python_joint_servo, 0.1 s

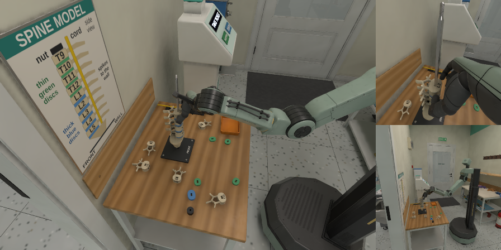R joints -42 51 67 -46 -98 104, 742 379 242, 47 19 -86, 40 -92 2, 33, tips 21 21 131, 21 91 132, 8 53 81, -13 50 71. Torso joints 538. Base. Camera 328 884 825, 42 -57 -71, -81 -59 -1
arm.servo_j([-0.734, 0.883, 1.170, -0.800, -1.718, 1.811])
arm.gripper.move(0.033)
arm.move_thumb(0.021, 0.021, 0.131)
arm.move_index(0.021, 0.091, 0.132)
arm.move_middle(0.008, 0.053, 0.081)
arm.move_ring(-0.013, 0.050, 0.071)
torso.move(0.538)
base.move(0.000, 0.000, 0.000)

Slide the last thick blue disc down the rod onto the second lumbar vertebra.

arm.servo_j([-0.750, 0.812, 1.344, -0.806, -1.778, 1.724])
arm.gripper.move(0.026)
arm.move_thumb(0.022, 0.027, 0.129)
arm.move_index(0.022, 0.086, 0.131)
arm.move_middle(0.008, 0.053, 0.089)
arm.move_ring(-0.013, 0.048, 0.080)
